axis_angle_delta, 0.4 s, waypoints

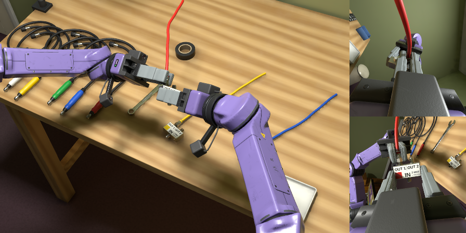R 574 47 1055, 3 92 -40, 61 -34 -71, 54. L 598 89 1074, 12 -96 26, -53 16 83, 11. Camera 92 -437 1865, 43 44 -79, 63 -77 -8

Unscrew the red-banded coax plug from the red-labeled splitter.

right position: 0.1 0.0 -0.1; rotation: -0.81 -0.06 -0.58 0.9; gripper: 4.4
left position: -0.1 -0.1 0.2; rotation: 0.75 0.55 0.35 30.2; gripper: 0.7
